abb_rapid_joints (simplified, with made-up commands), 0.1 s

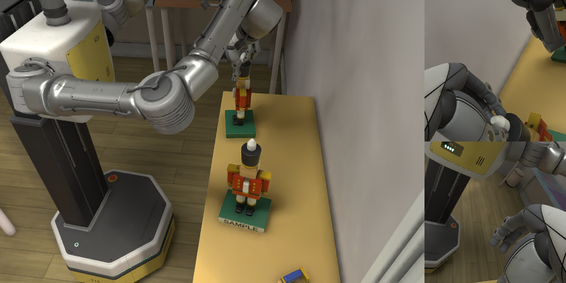R joints 94 34 -56 87 134 -97 -69, 530 31 323, 0 0 -100, -89 47 0, 59, tips 12 13 134, 26 88 135, 6 88 135, -11 44 71. L joints 89 77 -68 111 -89 61 -152, 570 174 307, 1 -1 -100, -86 50 -2, 12, tips 16 -36 134, 26 -65 135, 6 -64 135, -11 -46 61. Torso joints 639. Base. Camera 689 -834 899, -16 70 -70, 98 21 -1
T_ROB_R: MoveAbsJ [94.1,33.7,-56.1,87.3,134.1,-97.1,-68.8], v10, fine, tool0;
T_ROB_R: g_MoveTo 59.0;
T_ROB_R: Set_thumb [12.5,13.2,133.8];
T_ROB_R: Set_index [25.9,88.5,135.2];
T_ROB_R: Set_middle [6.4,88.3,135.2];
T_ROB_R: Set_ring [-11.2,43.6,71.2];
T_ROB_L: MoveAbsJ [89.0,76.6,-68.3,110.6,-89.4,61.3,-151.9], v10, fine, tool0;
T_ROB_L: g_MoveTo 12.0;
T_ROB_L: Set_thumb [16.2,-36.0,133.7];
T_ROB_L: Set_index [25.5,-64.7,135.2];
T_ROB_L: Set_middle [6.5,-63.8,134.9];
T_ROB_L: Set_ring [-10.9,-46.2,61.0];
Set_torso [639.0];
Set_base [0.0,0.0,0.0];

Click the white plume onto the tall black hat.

T_ROB_R: g_MoveTo 59.4;
T_ROB_R: Set_thumb [12.3,13.3,133.8];
T_ROB_R: Set_index [25.9,89.4,135.2];
T_ROB_R: Set_middle [6.4,88.2,135.2];
T_ROB_R: Set_ring [-11.2,43.0,70.6];
T_ROB_L: MoveAbsJ [88.4,76.6,-68.5,111.1,-90.0,60.7,-151.6], v40, fine, tool0;
T_ROB_L: g_MoveTo 0.4;
T_ROB_L: Set_thumb [19.2,-70.0,118.7];
T_ROB_L: Set_index [22.3,-46.8,128.2];
T_ROB_L: Set_middle [5.7,-47.3,127.0];
T_ROB_L: Set_ring [-10.9,-47.1,60.0];
